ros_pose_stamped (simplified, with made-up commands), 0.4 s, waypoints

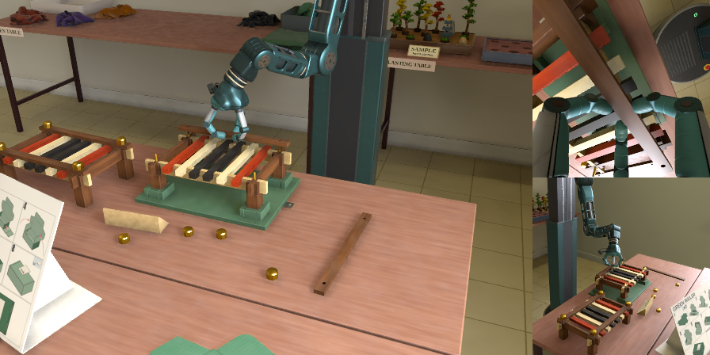R 451 -193 871, 4 0 -100, -48 88 -2, 29, tips 0 -22 135, 22 13 135, -19 11 134. Base. Camera 1662 386 1466, -82 -32 -47, -36 93 0
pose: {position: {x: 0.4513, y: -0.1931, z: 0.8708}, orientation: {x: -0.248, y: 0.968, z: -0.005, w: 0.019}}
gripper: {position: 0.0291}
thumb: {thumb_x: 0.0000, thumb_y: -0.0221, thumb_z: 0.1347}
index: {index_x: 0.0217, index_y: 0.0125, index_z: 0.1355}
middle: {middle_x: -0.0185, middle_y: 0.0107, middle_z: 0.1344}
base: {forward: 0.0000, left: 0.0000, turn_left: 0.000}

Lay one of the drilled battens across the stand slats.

pose: {position: {x: 0.4515, y: -0.1927, z: 0.8612}, orientation: {x: -0.249, y: 0.968, z: -0.004, w: 0.013}}
gripper: {position: 0.0146}
thumb: {thumb_x: 0.0000, thumb_y: -0.0188, thumb_z: 0.1328}
index: {index_x: 0.0129, index_y: 0.0077, index_z: 0.1305}
middle: {middle_x: -0.0131, middle_y: 0.0076, middle_z: 0.1308}
base: {forward: -0.0004, left: 0.0000, turn_left: 0.001}
